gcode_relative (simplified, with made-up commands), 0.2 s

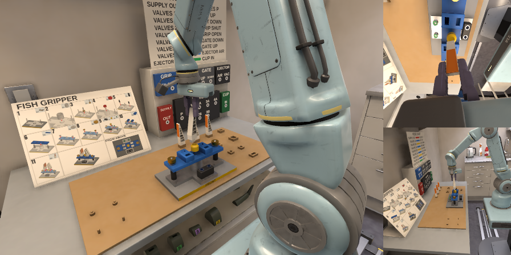R 453 -82 228, 0 0 -100, -96 -27 0, 17. Base. Camera -29 252 410, 76 -53 -37, -59 -80 -6

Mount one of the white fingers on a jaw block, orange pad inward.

G91 G1 X-11.4 Y19.2 Z-6.5 A-0.1 B-0.2 C-10.5 S7.1
